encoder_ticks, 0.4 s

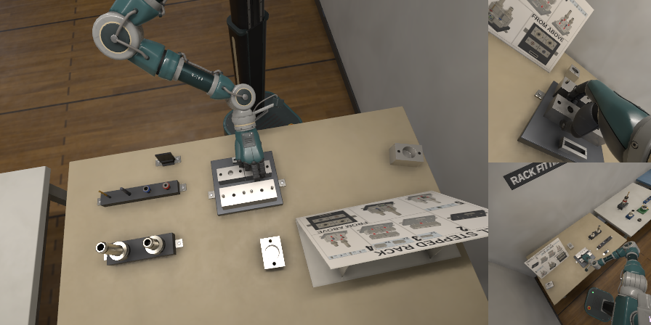R joints -15 64 -34 112 -23 -57 106, 390 -361 53, 25 -12 -96, 84 -47 28, 35, tips 14 21 124, 23 71 125, 6 71 125, -10 43 56, -22 42 51. Torso joints 894. Base. Camera 630 -553 869, -32 20 -93, 63 78 -5
1874,2773,1656,3321,1791,1399,3254,35,14,21,124,23,71,125,6,71,125,-10,43,56,-22,42,51,894,0,0,2048

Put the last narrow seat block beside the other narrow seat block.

1875,2775,1657,3322,1800,1401,3251,36,14,19,124,23,72,125,6,72,125,-10,43,56,-21,42,51,894,0,0,2048
